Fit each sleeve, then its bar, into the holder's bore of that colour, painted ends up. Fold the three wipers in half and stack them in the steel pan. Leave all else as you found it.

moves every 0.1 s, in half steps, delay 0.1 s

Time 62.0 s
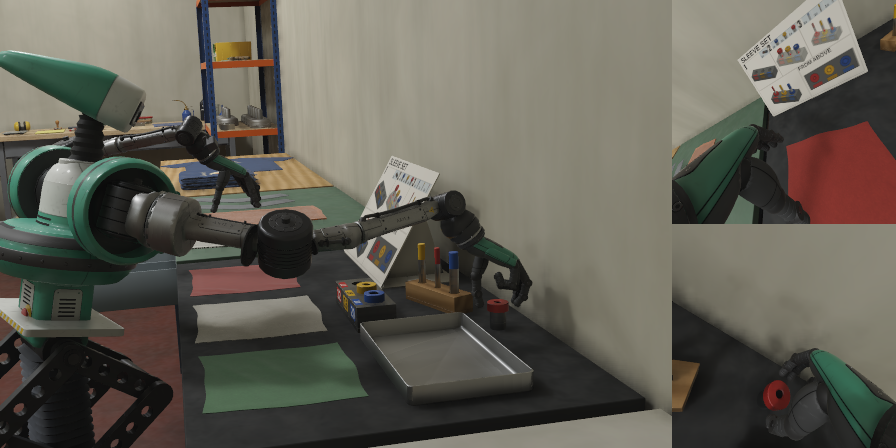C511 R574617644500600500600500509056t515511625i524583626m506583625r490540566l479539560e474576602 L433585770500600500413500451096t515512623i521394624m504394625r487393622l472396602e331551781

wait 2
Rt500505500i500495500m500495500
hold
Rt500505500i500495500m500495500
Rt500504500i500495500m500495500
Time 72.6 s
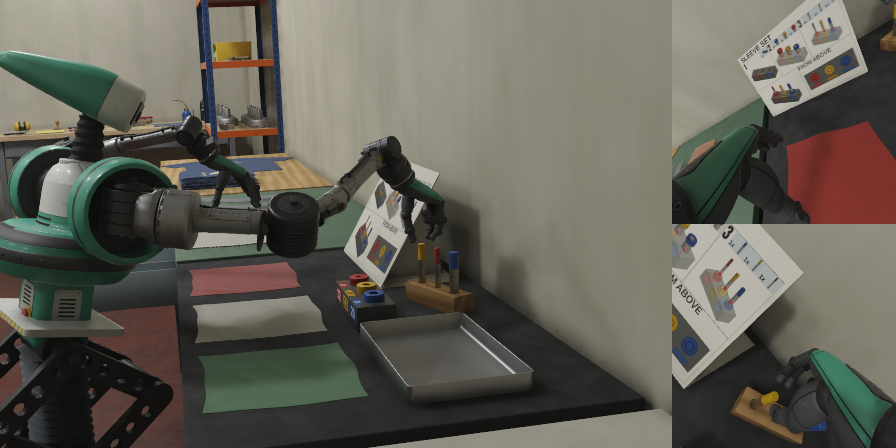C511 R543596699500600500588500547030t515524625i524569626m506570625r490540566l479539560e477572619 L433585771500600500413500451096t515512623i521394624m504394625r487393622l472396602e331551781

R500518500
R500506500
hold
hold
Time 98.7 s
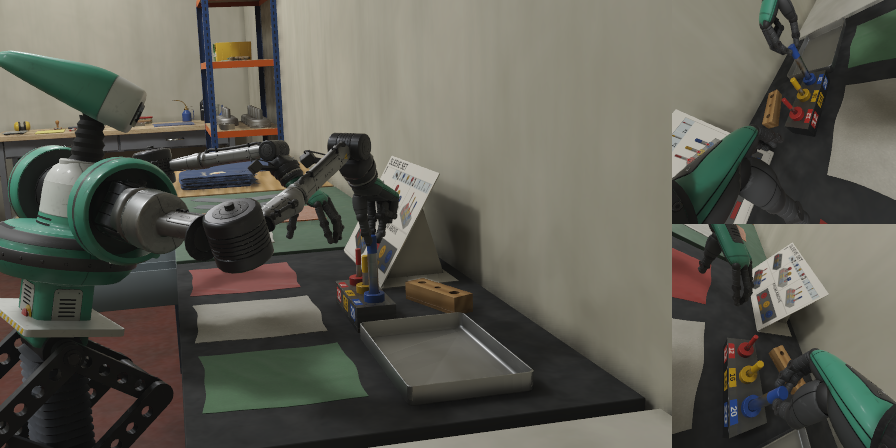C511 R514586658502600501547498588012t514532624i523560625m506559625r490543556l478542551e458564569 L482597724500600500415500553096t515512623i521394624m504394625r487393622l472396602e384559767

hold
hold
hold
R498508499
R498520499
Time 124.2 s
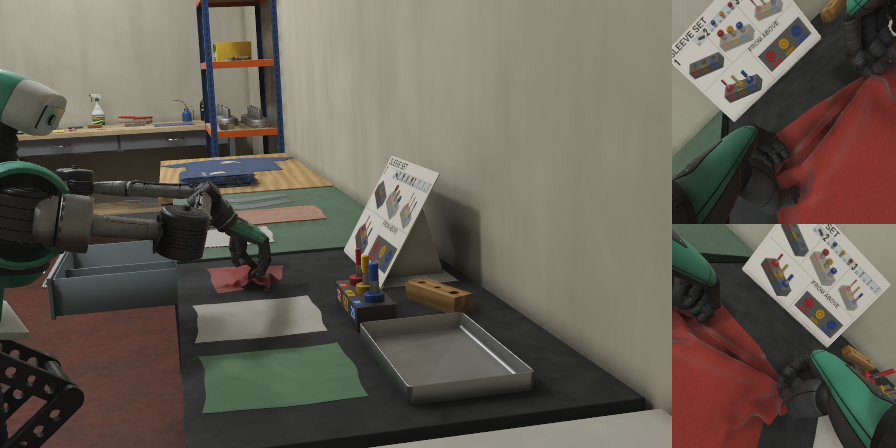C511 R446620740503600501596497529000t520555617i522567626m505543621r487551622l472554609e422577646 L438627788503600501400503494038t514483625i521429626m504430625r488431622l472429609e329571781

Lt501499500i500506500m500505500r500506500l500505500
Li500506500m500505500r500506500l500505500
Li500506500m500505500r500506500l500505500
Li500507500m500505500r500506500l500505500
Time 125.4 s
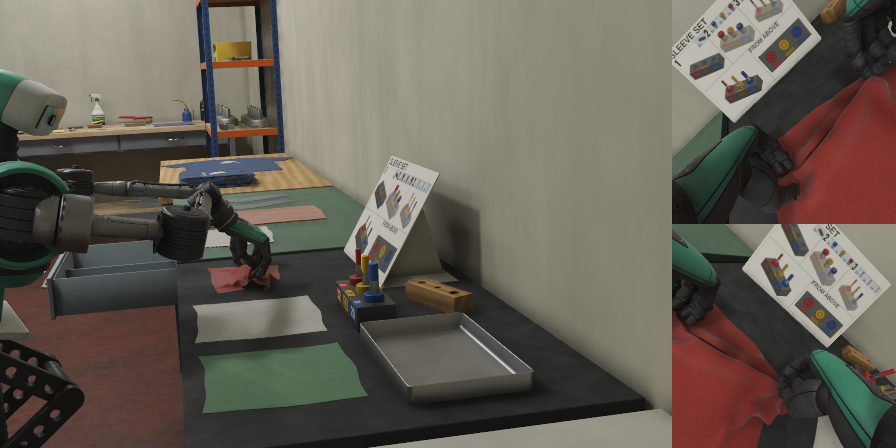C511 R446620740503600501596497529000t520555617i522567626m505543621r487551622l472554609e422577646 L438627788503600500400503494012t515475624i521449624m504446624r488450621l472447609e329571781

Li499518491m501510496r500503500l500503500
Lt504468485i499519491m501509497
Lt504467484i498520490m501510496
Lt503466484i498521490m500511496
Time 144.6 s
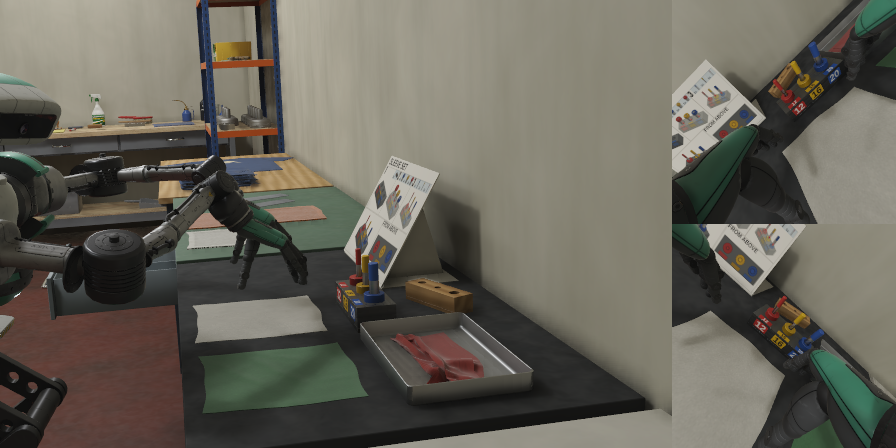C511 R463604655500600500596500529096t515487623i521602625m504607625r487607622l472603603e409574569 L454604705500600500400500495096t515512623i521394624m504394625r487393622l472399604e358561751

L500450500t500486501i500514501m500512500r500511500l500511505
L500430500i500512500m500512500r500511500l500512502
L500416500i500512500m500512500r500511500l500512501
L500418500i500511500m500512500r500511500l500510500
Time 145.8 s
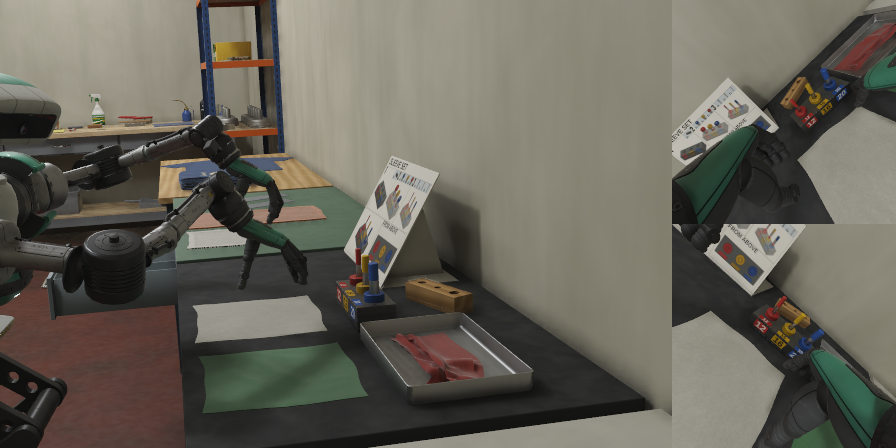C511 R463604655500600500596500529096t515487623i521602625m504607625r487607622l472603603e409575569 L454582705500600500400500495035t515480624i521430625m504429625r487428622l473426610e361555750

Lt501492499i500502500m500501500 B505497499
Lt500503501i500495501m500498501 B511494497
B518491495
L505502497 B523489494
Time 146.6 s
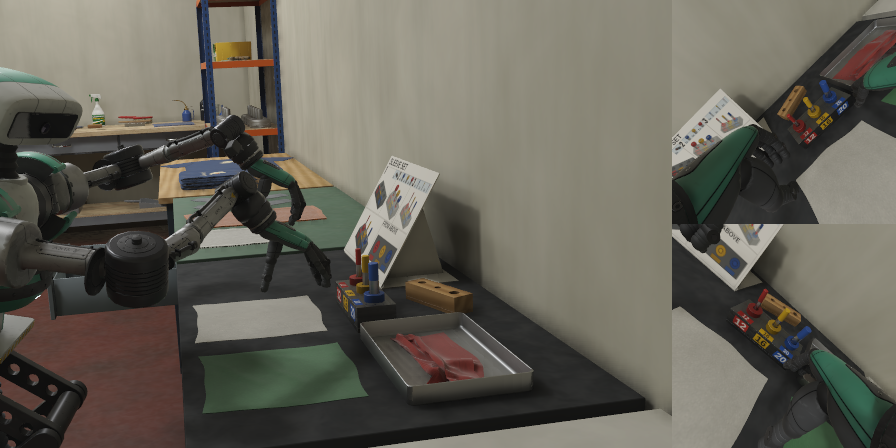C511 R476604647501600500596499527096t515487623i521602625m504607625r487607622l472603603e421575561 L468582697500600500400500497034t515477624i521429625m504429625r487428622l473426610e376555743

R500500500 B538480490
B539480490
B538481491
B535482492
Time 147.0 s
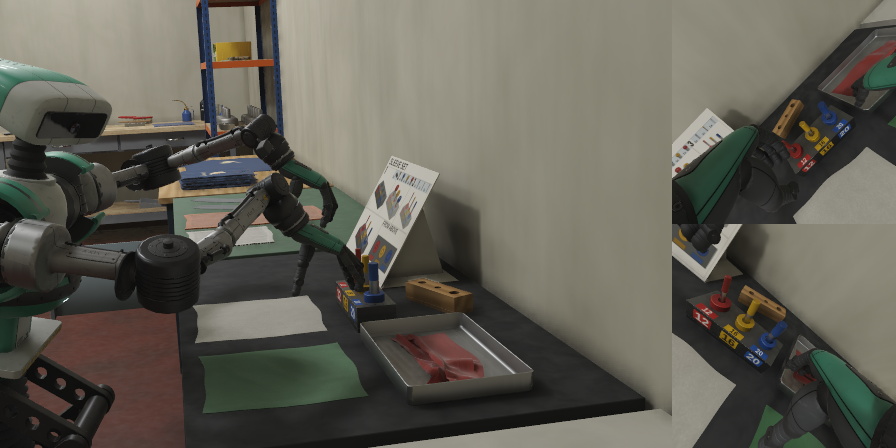C511 R492604636500600500597500524096t515487623i521602625m504607625r487607622l472603603e435575552 L486582686500600500400500500034t515478624i521429625m504429625r487428622l473426610e395555735

B532483492
B528485493
B524488494
B519491496
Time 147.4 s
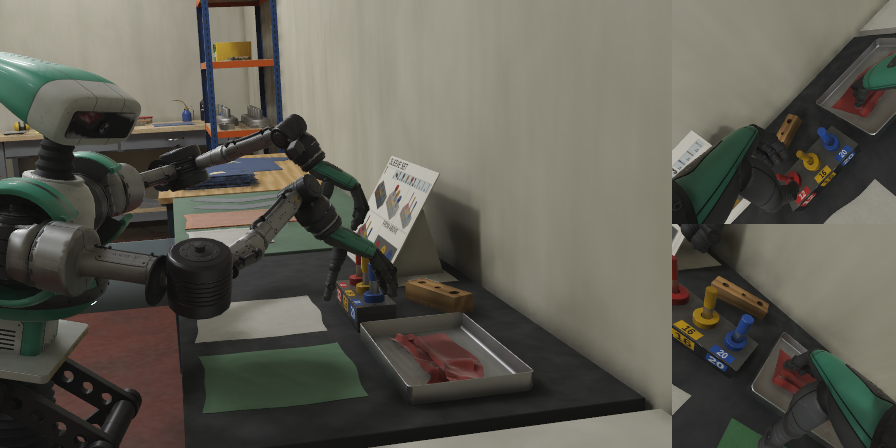C511 R508604625500600500598500522096t515487623i521602625m504607625r487607622l472603603e449575543 L503582676500600500400500502034t515478624i521429625m504429625r487428622l473426610e414555726

B513493497
B507496498
hold
hold
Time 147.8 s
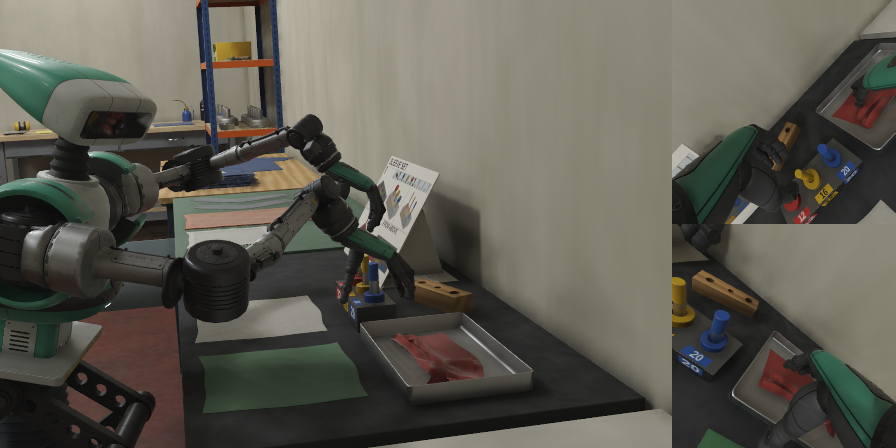C511 R513605621500600500598500521096t515487623i521602625m504607625r487607622l472603603e453575540 L508582672500600500400500503034t515478624i521429625m504429625r487428622l473426610e419555724

hold
hold
hold
hold
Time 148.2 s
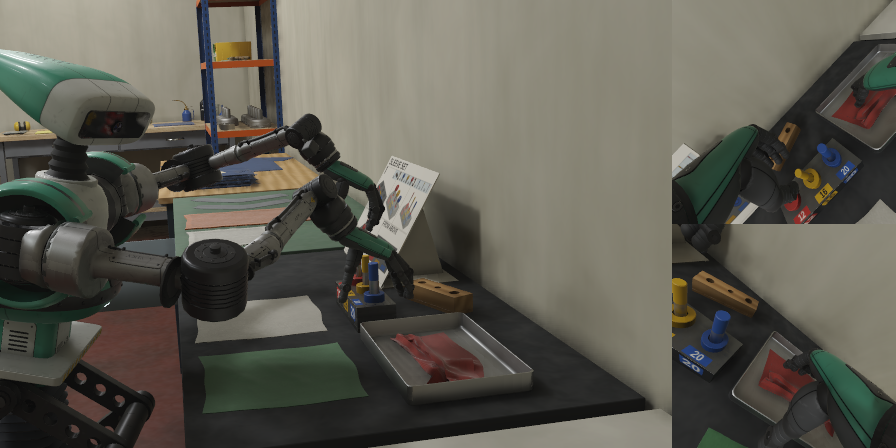C511 R513604622500600500598500521096t515487623i521602625m504607625r487607622l472603603e452575540 L508582673500600500400500503034t515478624i521429625m504429625r487428622l473426610e419555724

hold
hold
R503500490t500503501i500499500m500496500r500497500l500497502 L503500488
R508502479500498500500t500509501i500493500m500490500r500491500l500493504 L508500473
R518506459500496500500t500511501i500492499m500487500r500489500l500490505 L517500449
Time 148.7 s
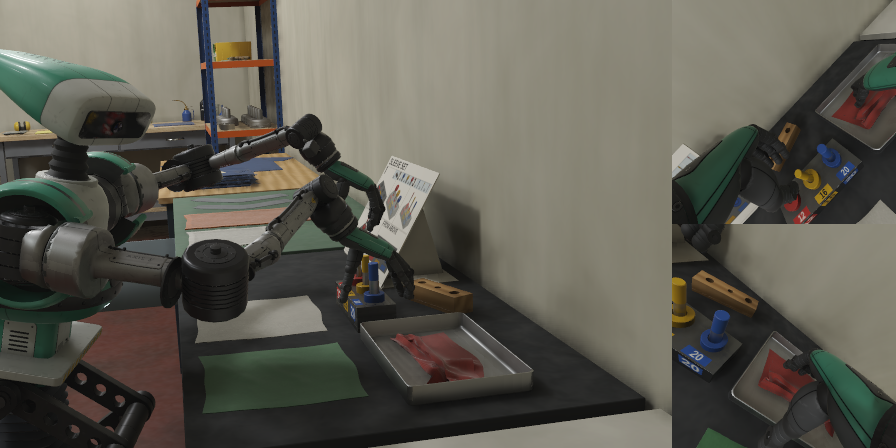C511 R513604621501600500598499521096t515488623i521600626m504606625r487606622l472603603e452575540 L508582672500600500400500503034t515478624i521429625m504429625r487428622l473426610e419555724

R526508441500494500500t500511501i500493499m500487501r500489500l500490504 L524498426
R533510422500492500500t500512500i500492499m500487500r500489500l500490503 L530498405
R538512411500490500500t500512500i500488500m500488500r500489500l500490501 L533500395e565486436
R540512405500490500500t500511500i500488500m500488500r500489500l500488500 L536504392e562486429
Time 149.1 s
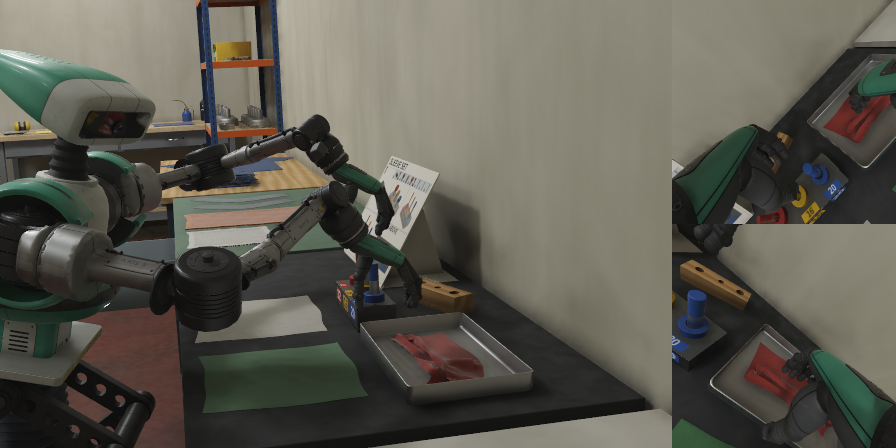C511 R518606610500600500597500525072t515502625i521590625m504589626r487591622l472589609e450576532 L513582658500600500400500503034t515478624i521429625m504429625r487428622l473426610e429554716

R540512405500492500500t500511500i500488500m500488500r500488500l500488500 L535510394e560492424
R540512405500492500500t500510500i500493500m500495500r500488500l500495500 L531532401e553502426
R541514408500490500500t500509500i500495500m500495500r500495500l500496500 L528554410
R539510418500492500500t500501500m500498500r500496500 L523576428
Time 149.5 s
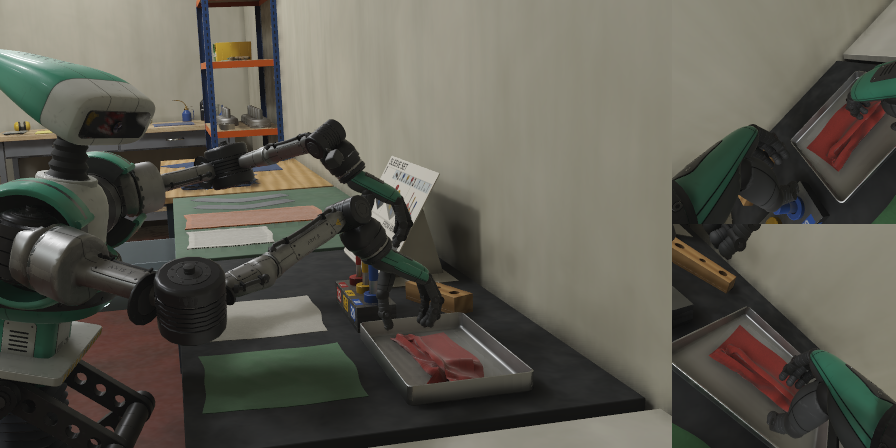C511 R526609591500600500595500531043t515517625i521575625m504575625r487576622l472576609e446577522 L520585637499600500400499503034t515478624i521429625m504429625r487428622l473426610e441553701

R530510432500494500500t501513497i500490498m500493498 L517590442
R520504452500496500500t500501500i500499500m500499500 L512594458
R511504470500496500500t501511498i500495499m500497499 L510584467
R506500485t500496501i500503501m500501501 L507560477e508522481
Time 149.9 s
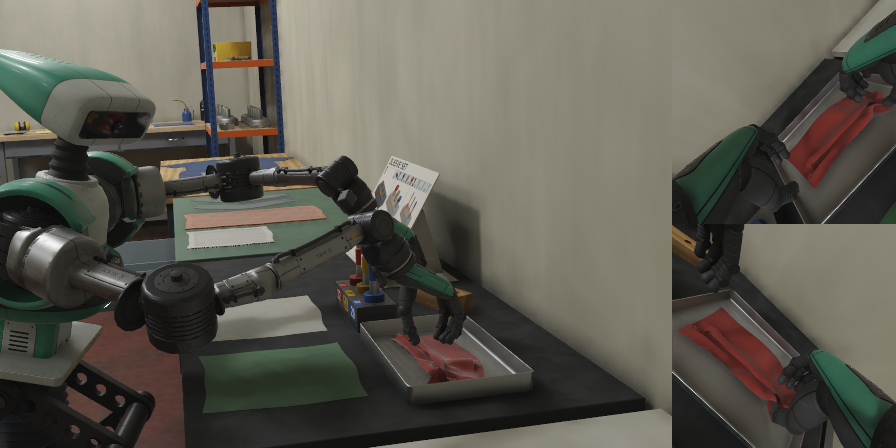C511 R532611577500600500593500536028t515526623i521568624m504570624r487572622l472574609e443577517 L524602624499600500400499503034t515478624i521429625m504429625r487428622l473426610e446560692

L504538487e506510487
R500498500 L502514494
Rm500501500 L499506498
hold
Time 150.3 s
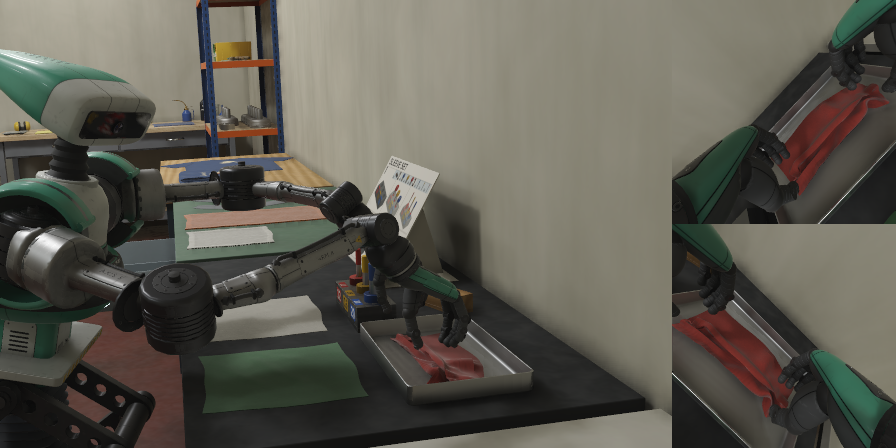C511 R533611575500600500593500537033t515523624i521571625m504571625r487572622l472574609e443578516 L525611621499600500400499503034t515478624i521429625m504429625r487428622l473426610e448563689

hold
R498504501502502499500t500503500i500497500m500497500r500496500l500497500e497498495 L498506499499500498500t500498500i500502500m500502500r500503500l500501500
R496512505506506495500t500505500i500495500m500495500r500494500l500495500e493502490 L498514499495498494500t500497500m500501500r500505500l500505500
R496526507509514492500t500505500i500495500m500495500r500494500l500495500 L498528499493492490500t501484497i500508498m500504499
R493538510513518491500t500504500i500496500m500496500l500496500 L498538499489488486500t500497500i500503500m500503500l500502500
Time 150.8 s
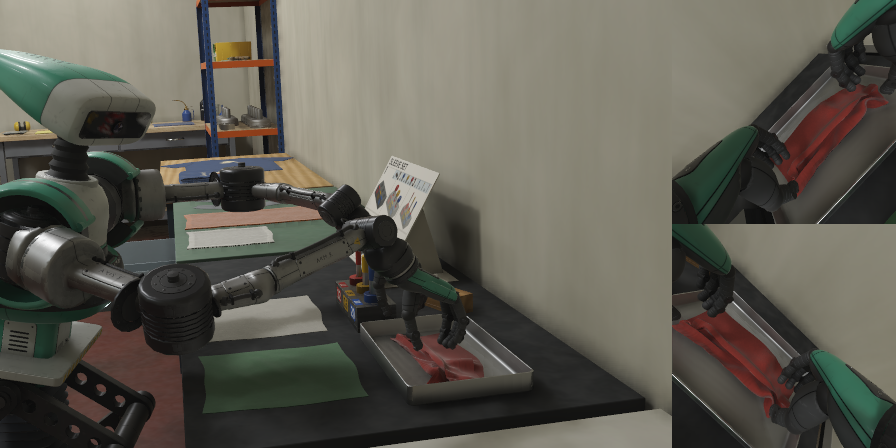C511 R533612576501600502594498535028t515525624i521568626m504569625r487569622l472571609e443577515 L525612620501600499400501503031t515476624i521430625m504430625r487431622l473428610e447564690

R493540510515520492500t500507499i500496499 L497540497487490486500t500492498i500505499m500503499l500501500
R493536510515518492500t500501500i500499500 L497536497489492486500t499505502i500498501m500500501
R496532507510512495500t500504499i500497499m500499499 L496530499494494492500t500496500i500502500m500501500
R499530504t500498500i500501500m500499500 L498528499t499505502i500498501m500500501
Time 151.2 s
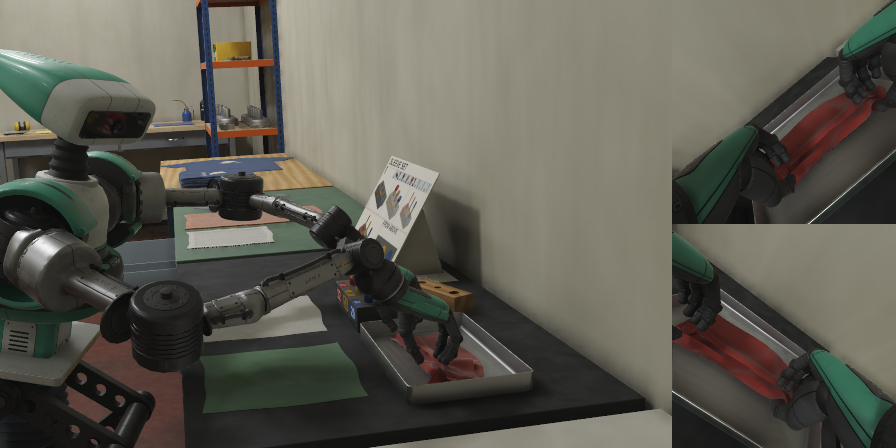C511 R532619578508599511597490522018t515531624i521564625m504565625r487565622l472567609e439583513 L525620620511599492401511495019t516468623i521435624m504433625r487433622l473431610e446569693

R501526502501500498500 L500526500
R501526502 L500526500t500505500
R504522501 L500520500t500502500
R504516499m500501500 L498516499
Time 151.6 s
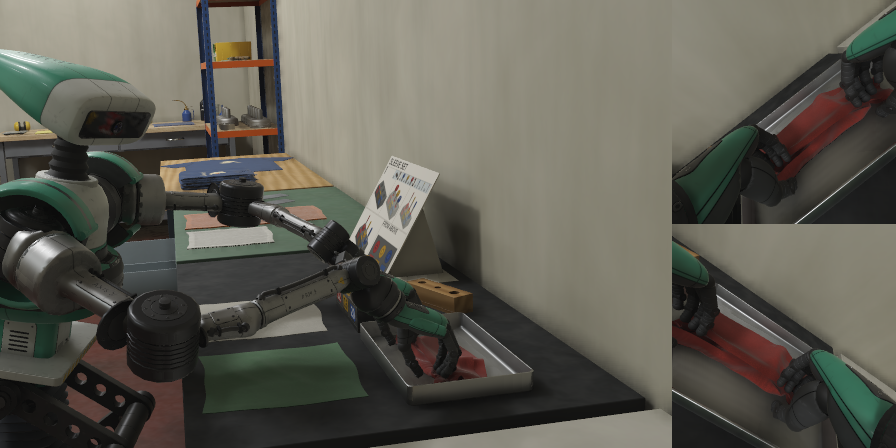C511 R532625579510599512597488520019t515529624i521564625m504564625r487565622l472567609e438586513 L525625620512599491401512494024t515472625i521434625m504433626r488433622l473431610e445572692

R502514499
Rt500501501m500502501
Lt500503500
L502510501
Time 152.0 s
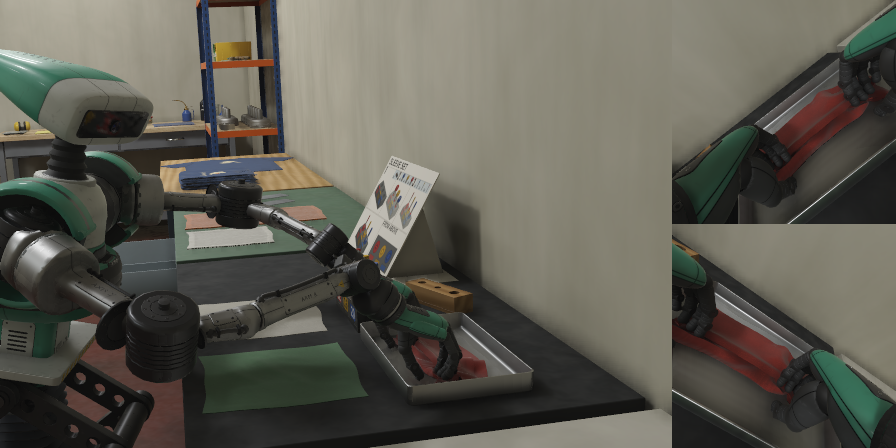C511 R533626579510599512597487520020t515529624i521564625m504564625r487565622l472567609e438586514 L525626619513599491401512494023t515471624i521434625m504433626r487433622l473431610e445573692

Lm500501500
Rt499500500 Lt501504501
Lm500501499
Lt501504501
Lt500505502
hold
R502516499501502496500 L502510501501500498500m500500501
R501516498501502488500 L500512500500500494500t500506501
R499516498504502480500 L500514500500498492500
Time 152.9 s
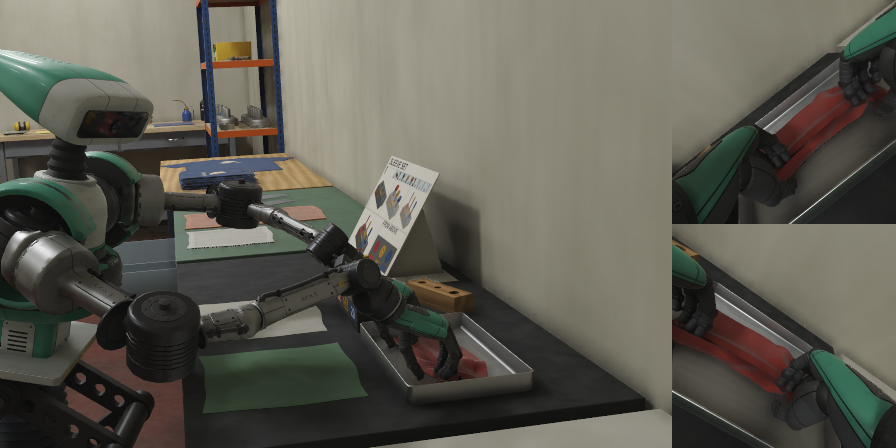C511 R533625579512598513597486520020t515529625i521564625m504564625r487565622l472567609e438587513 L525626620514599491401513494023t515472625i521434625m504434625r488433622l473431610e445573693

R499518498504502478500m500501501 L500514500500498492500e499502504
R501520498505502483500t500505500i500496500m500495500r500494500l500495500 L501514498502500494500t500497500i500505500m500506500r500506500l500506500
L502516499501500496500t500496500
Rt500502500i500496500m500493499r500494500l500495500 Li500506500m500506500r500506500l500506499
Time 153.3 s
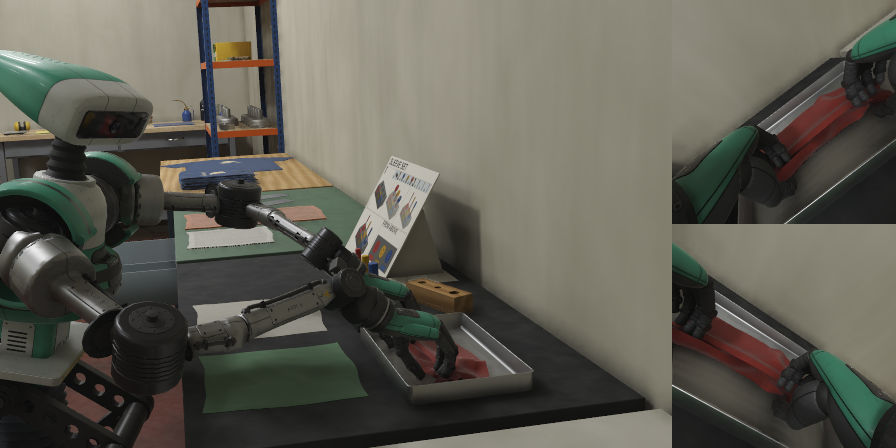C511 R532625579524596515595473518016t515533624i521564625m504564626r487564622l472566609e434589510 L524626619519598491402518493022t515471624i521434626m504435626r487434622l472432610e445573693

R504516499t499501501i500496501m500494500r500494499l500495500 L504514501t501497501i500506500m500506500r500506500l500506499
Rt499500501i500496500m500495500r500494500l500495500 Lt500497501i500506500m500506500r500506500l500506500
Rt499500501i500495500m500495500r500494500l501495500 Lt500497500i500506499m500506499r500506500
Rt499501501i500494500m500494500r500495500l501495500 Lt500495500i500506500m500506500r500506500l500505500
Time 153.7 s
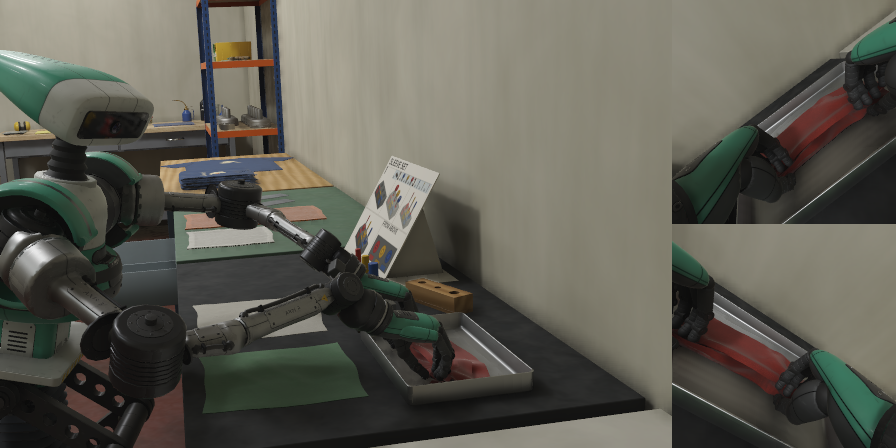C511 R533626579525595516594472518003t516539624i521558626m504556626r487554622l472558609e434590510 L525626619520598491402519493006t515465625i521443626m504444626r487444622l472442609e445573693

Rt499502501i500494500m500494500r500494500l500495500 Lt499495500i500505500m500506500r500506500l500506500
Rt499503500i500493499m500499499r500495500l500495500 Li500506500m500505500r500506499l500505500
Rt499505500i500492498l500495500 Li500507498m500501499r500505499l500505500
Rt499506500 Lt501482494i499511496m501506497
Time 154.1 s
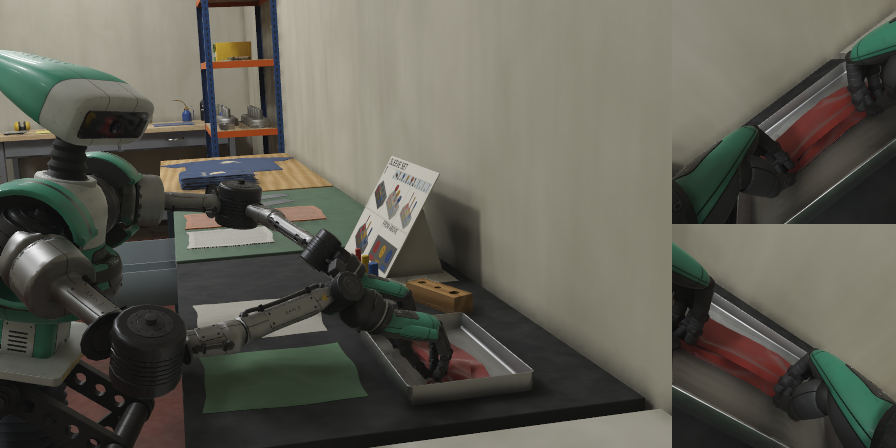C511 R533626579526595516594471518000t516540625i521553626m504554627r487549622l472552609e434590510 L525626619520597491402520493002t515464625i521447626m504448626r487450622l472447609e445573693

Lt503467485i498517492m501511495l501503500
Rt499505499i499497499 Lt505456475i497523488m501514493
Rt501516493i498488496m501495498
Rt503530484i497480491m501491495
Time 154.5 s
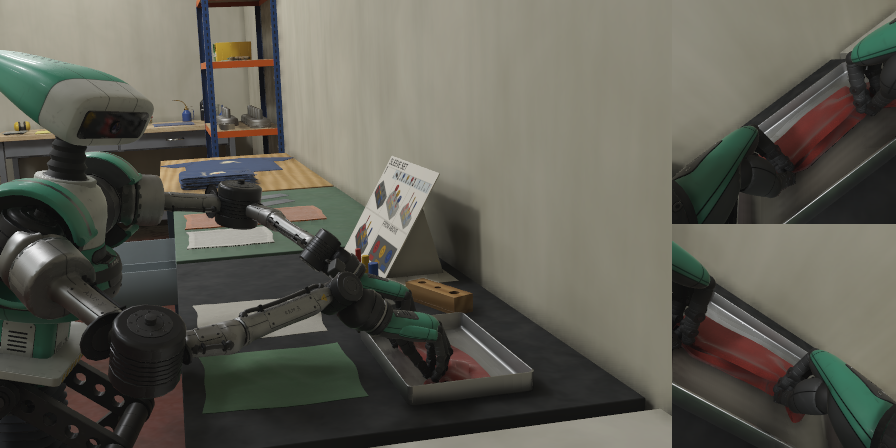C511 R533626579526595516594472518000t516543625i522552626m504555626r487548622l472549609e434590510 L525626619520597491402520493000t515464625i520450626m504450626r487453621l473451609e445573693

Rt505538476i497475488m501487494
Rt506535478m500489495 Lt505457476m501513493
Rt507531480
hold
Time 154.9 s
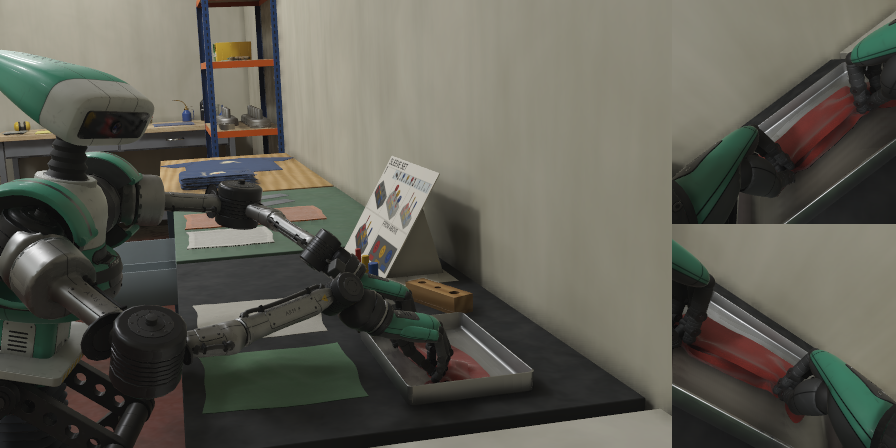C511 R533626579526595516594471518000t513551622i522551626m504552624r487546621l472549609e434590510 L525626619520597491402520493000t515463625i521448626m504450626r487453621l473451609e445573693

R501514498 Lt505457476i497525488
hold
Lt505456476
hold
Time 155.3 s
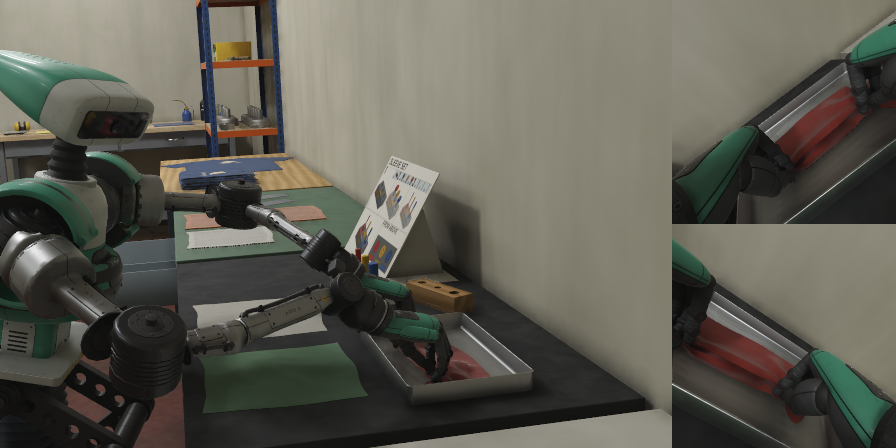C511 R533626579526595516594471518000t512552621i521549625m502552624r487546621l472549609e434590510 L525626619520597491402520493000t516463625i521449626m502451625r487453621l473451609e445573693

R501512498t508529482
R501504498t506517490i498487494m502496497r500506501l499505501 L501514502499502502500i497525487m504513493
R501492498t504494500i500506500m501506500r500510500l499511501 L501510502499504502500
R502480501499500502500t503477503i501516500m501514501r499519501l500516500 L499506502498508501500
R502472507497500503500t502475503i501516500r500514500l501516499e510480503 L499502502496510501500
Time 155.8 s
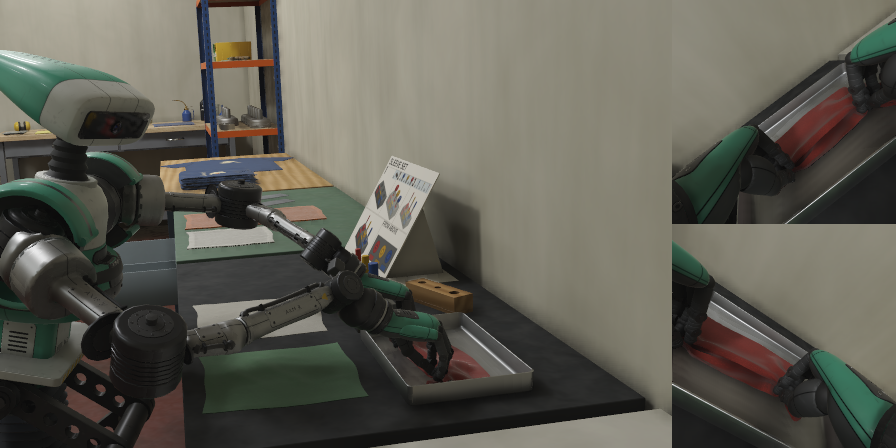C511 R533624579525596515594472518000t513545621i522555625m503558624r487557622l472560610e434589509 L525626619520597489402519495000t516462625i521447626m502450626r487453621l473451609e444573695

R500478515496500505500t502481503i499512500m501509501r500509500l501510499 L499500502494510498500
R497488516496500505500r501505500 L499498502496506499500
R497498510497500503500r500503500 L499500502498504499500
Lt504460479i497525488m503512494
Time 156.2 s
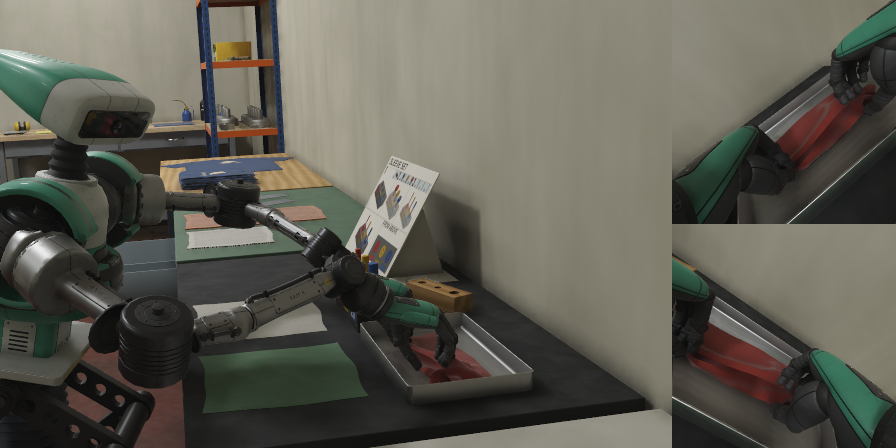C511 R532621581522597513595476518026t515526624i521567625m504567625r488567622l472569609e436587511 L525625620520597485402520500000t516461625i521447627m502451625r487453621l473451609e443573697

L500500500t503467485i497521491m503510496
R500500500 Lt501475490i498517493m501508496
Lt500477491i497515494m499508496
Li496515494
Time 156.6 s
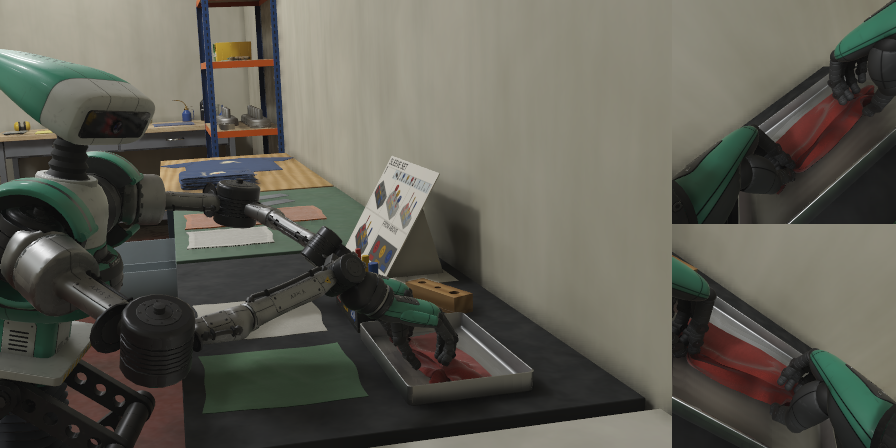C511 R532621581522597513595476518026t515526624i521567625m504567625r487568622l472570609e437587511 L525625619520597485402520500000t516461625i522448626m504451626r487453621l473451609e443573697

hold
hold
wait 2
R502510499
R505518497
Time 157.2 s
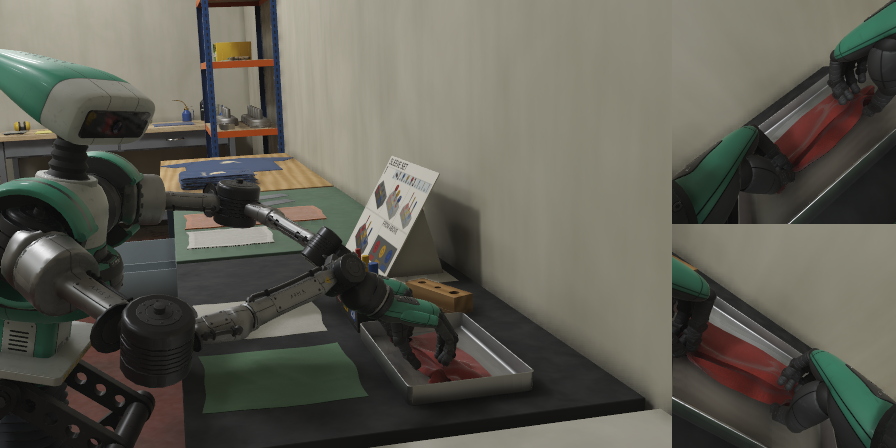C511 R532621581522597513595476518026t515526624i521567625m504567625r487568622l472570609e437587511 L525625620520597485402520500000t515461625i518447626m504451626r487453621l473451609e443573697

R507524496
R505522497
R502520499
R500518500t500503500i500498500m500497500r500497500l500497500
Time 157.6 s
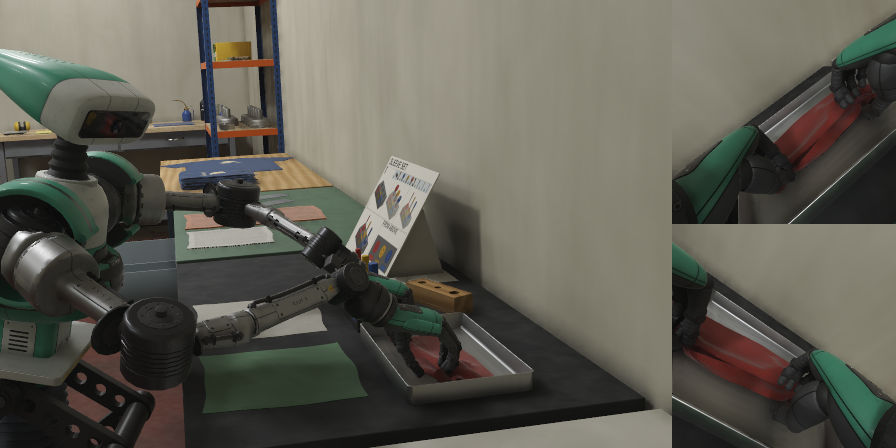C511 R534625581522597513595476518026t515526624i521567625m504567625r487568622l472570609e436588512 L525625619520597485402520500000t515461625i518447626m504451626r487453621l473451609e443573697

R504518501t500505500i500495500m500495500r500495500l500495500 L500502500
R508518500m500495500r500494500l500495500
R510516501t499503500i500495500m500495500r500494500l500495500
R508514500t499501501i500495500m500495500r500494500l500495500
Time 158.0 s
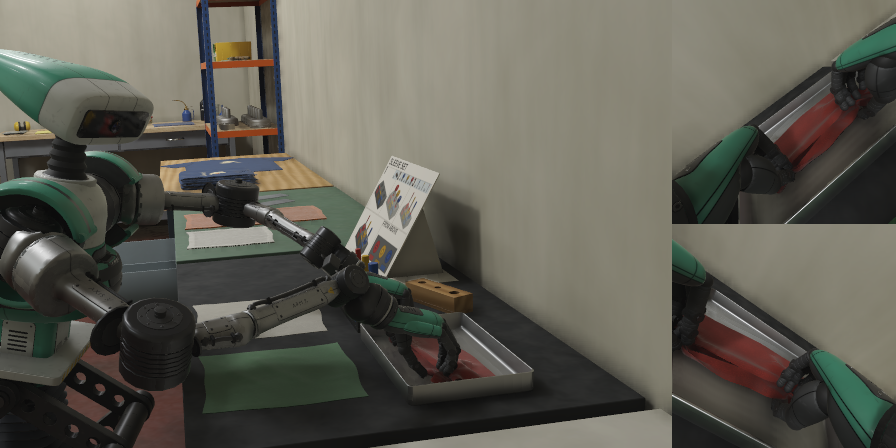C511 R534625581522597513595476518015t516532624i521563625m504562625r487563622l472565609e437588513 L524625619520597485402520500000t515461625i518447626m504451626r487453621l473451609e443573697

R508514500t499501501i500495500m500495500r500494500l500495500
R508514500t499501501i500495500m500495500r500494500l500495500
R510514501t499502500i500495500m500495500r500494500l500495500
R510514501t499503500i500495500m500495500r500494500l500495500
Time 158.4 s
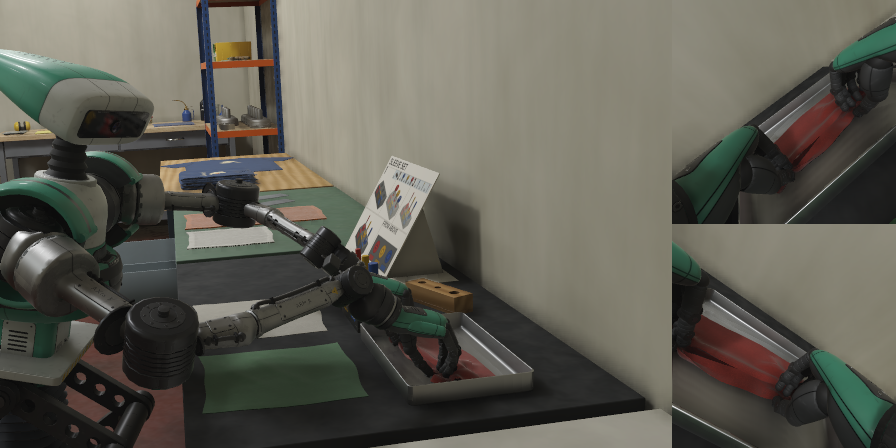C511 R535626581522597513595475519005t516536624i521557625m504556625r487556622l472559609e437588514 L524625619520597485402520500000t515461625i518447626m504451626r487453621l473451609e443573697

R508512500i500495500m500495500r500494499l500495500
R508512500t499503500i500495499m500495500r500495499l500495500
Rt499504500i500494498m500495500l501495500
R506514500t499507498m500498499
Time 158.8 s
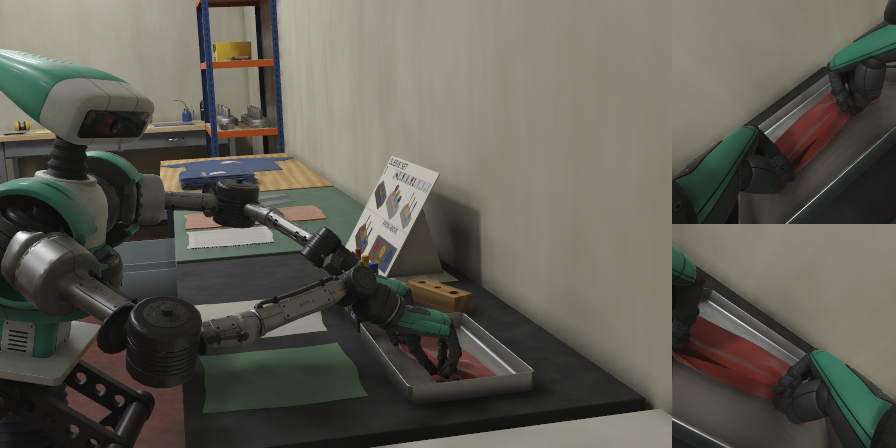C511 R537625582523597513595475519000t516537625i521552626m504550626r487548622l472552609e438588515 L524625620520597485402520500000t515461625i518447626m504451626r487453621l473451609e443573697

Rt501522491i499487495m500495496
Rt503536482i498480491m501490494
Rt504540478i497477489m501489494
R502512499499500502500t504539478i497477488
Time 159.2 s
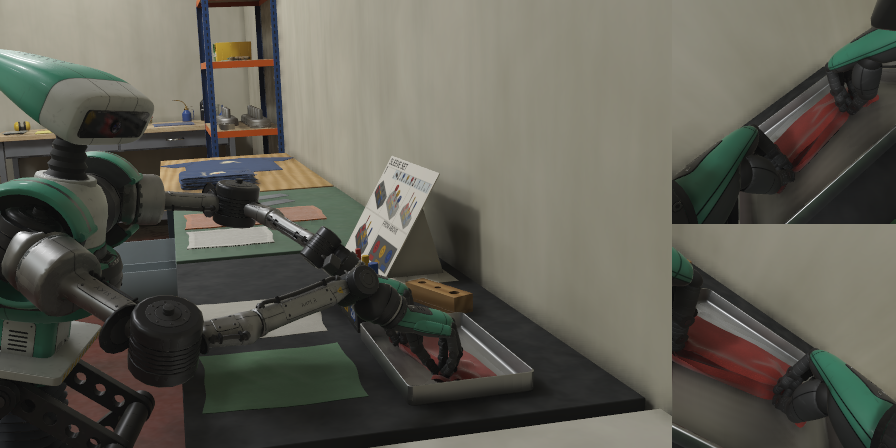C511 R538626582523597513595475519000t517538624i521551626m507549625r487547621l473549609e439588515 L524625619520597485402520500000t515461625i518447626m504451626r487453621l473451609e443573697

hold
R501512498
R501512498
hold
hold
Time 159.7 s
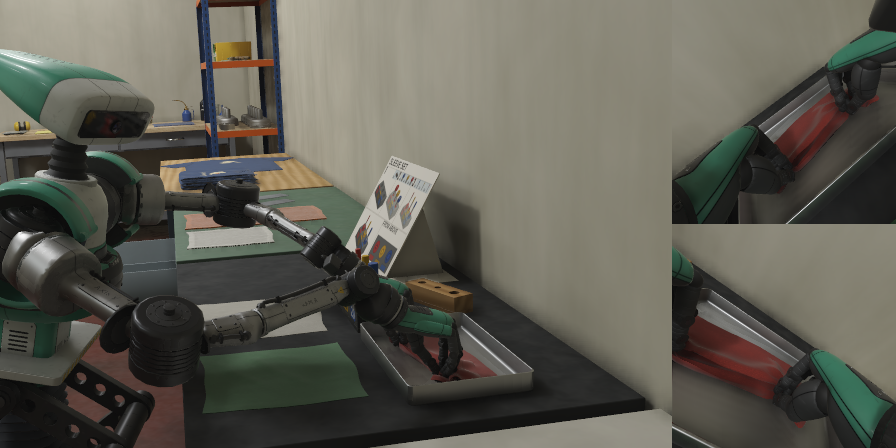C511 R538626582522597513595476519000t517539624i521551626m506549625r487547621l473549609e439588515 L524625619520597485402520500000t515461625i518447626m504451626r487453621l473451609e443573697

R501506498 L502498501
R501498498 L502494501
R501490498 L502488501
R501484498 L500484500
R501478498 L498480499
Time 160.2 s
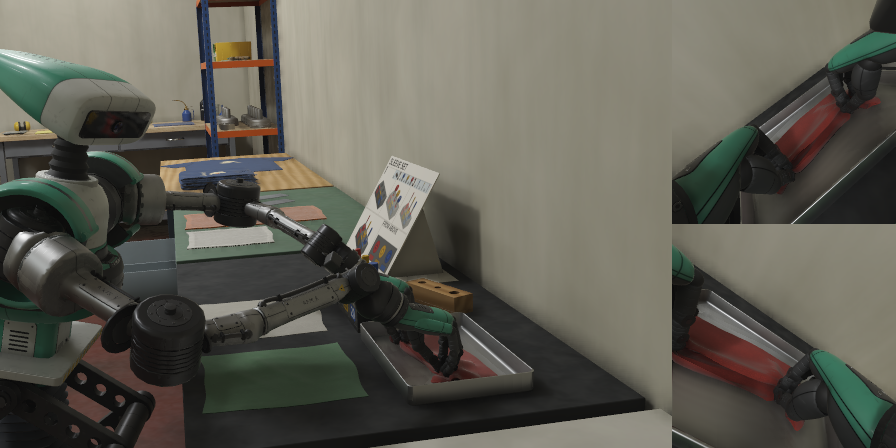C511 R538625582522597513595476519000t517543623i521550625m506549625r487547621l473549609e439588515 L525624620520597485402520500000t515461625i518447626m504451626r487453621l473451609e443572697

R500476500 L498480499
R500476500 L498480499
R500482500 L500484500
R500488500 L500490500
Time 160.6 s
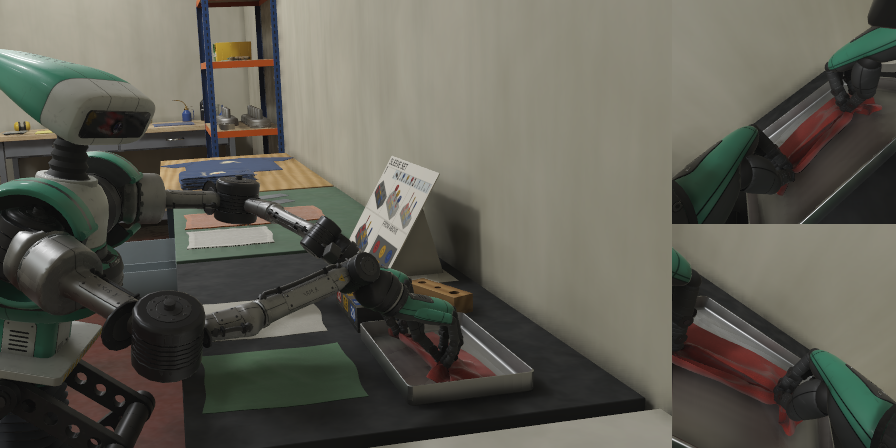C511 R538620582522597513595476519000t517543623i521550626m506549625r487547621l473549609e439586515 L524620619520597485402520500000t515461625i518447626m504451626r487453621l473451609e443571698

L500496500
hold
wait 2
R502492501501500498500 L506492500499500498500
R508482502500500494500 L516482503500498494500
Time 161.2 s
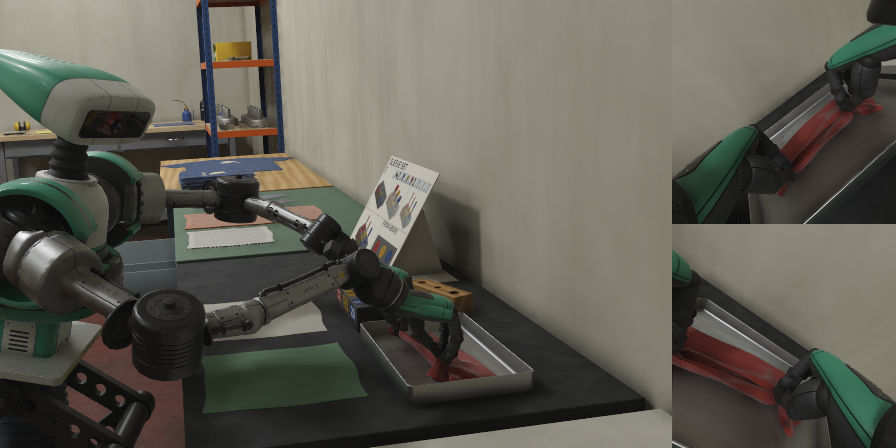C511 R538619582522597513595476519000t517543623i521550626m506549625r487547621l473549609e439586515 L525619619520597485402520500000t515461625i518447626m504451626r487453621l473451609e443570698

R513468504501500490500 L526472505500498487500
R517462505503502488500e506488500 L530468505501498484500
R520458504504502487500 L534466506499498481500e503490497
R522460504502502486500 L534466504499498483500
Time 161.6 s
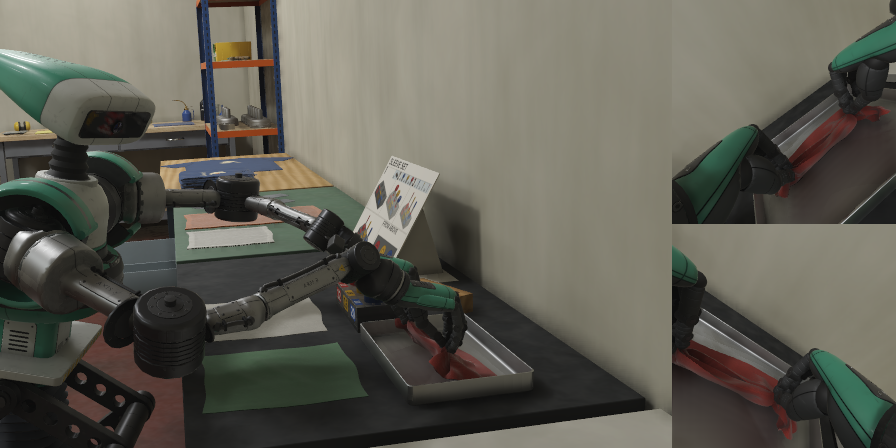C511 R541614582527595514594470518000t517543623i521550626m506549625r487547621l473549609e440585515 L529614620527595485404527499000t515461625i518447626m504451626r487453621l473451609e443570697

R526458505502500486500 L536464506499498483500
R527462506503500488500 L536466506501498484500
R534462506503500490500t504533480 L540462507500498485500
R538460507503502490500 L542460506500498487500
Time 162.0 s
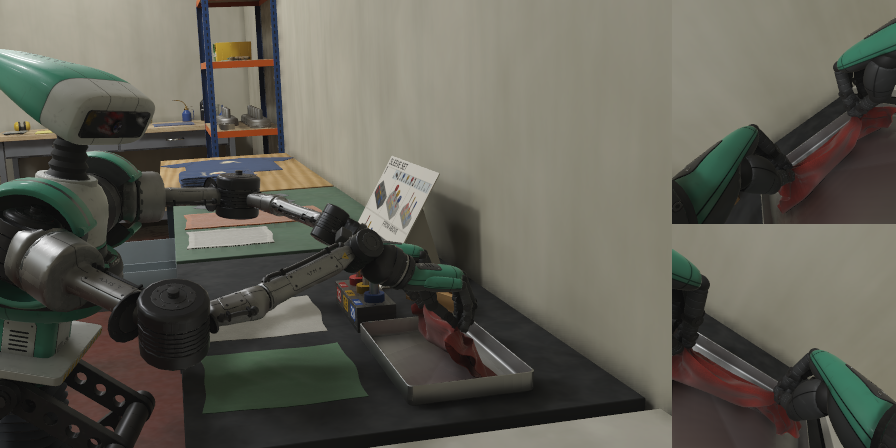C511 R547605583537592516591461517000t517543623i521550626m506549625r487547621l473549609e442582518 L538606622539591486408539497000t516461625i518447626m504451626r487453621l473451609e444568695

R540460507501502490500 L544458507499498489500
R539462509501502490500 L544460507499498489500
R538462507503500490500 L541460508499498489500e509486484
R536464506503500490500 L540460505500498487500e509484484
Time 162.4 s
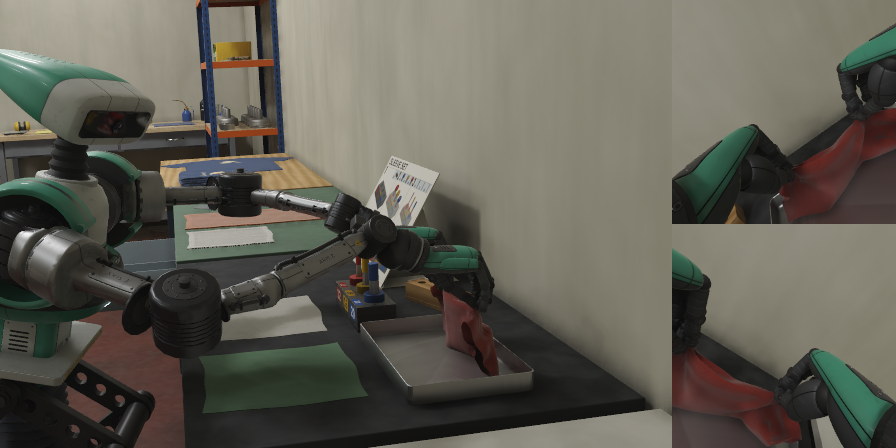C511 R554598585542589516588456516000t517543623i521550626m506549625r487547621l473549609e445580522 L546599623545588486411545496000t516461625i518447626m504451626r487453621l473451609e446567693

R532460505502500492500 L538458507
R527462506500502494500 L532458505500498494500
R522466504 L524462505
R513476504501500496500 L516472503
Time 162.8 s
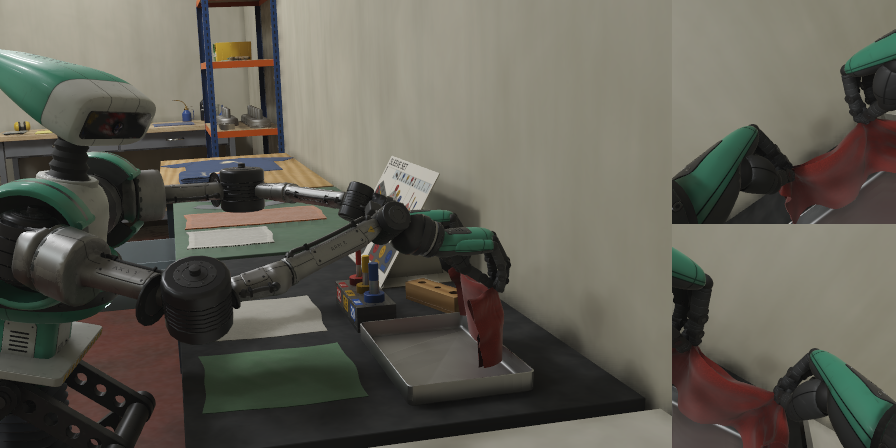C511 R561590586546587517586451515000t517543623i521550626m506549625r487547621l473549609e448577527 L554590624551585486414551495000t516461625i518447626m504451626r487453621l473451609e447563690

R508484500 L510484503501500498500
hold
hold
hold
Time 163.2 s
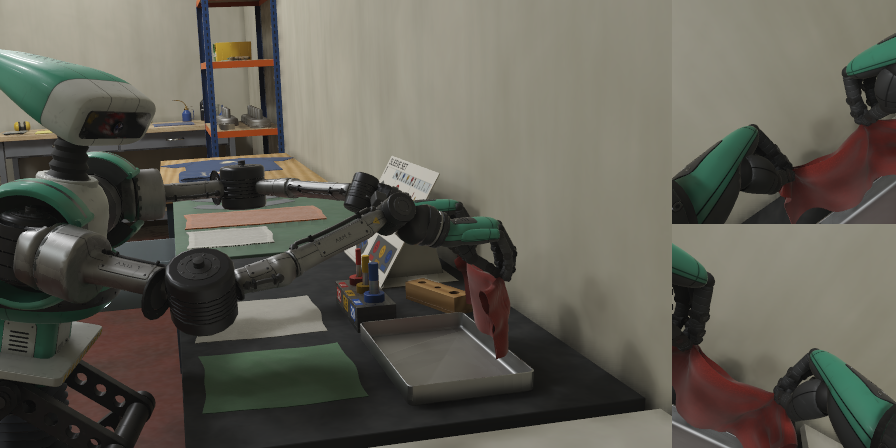C511 R563587586548586518585450515000t517543623i521550626m506549625r487547621l473549609e449575529 L557587624552584486415552495000t516461625i518447626m504451626r487453621l473451609e448562688

hold
L498500499
hold
hold
